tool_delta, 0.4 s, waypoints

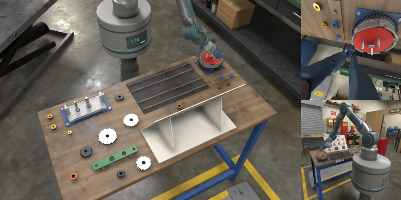R 358 961 1127, 67 71 19, -29 2 96, 14. Base. Camera 1084, -1 77 64, 100 1 0

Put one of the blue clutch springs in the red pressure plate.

R520561487510500513486 B500500500
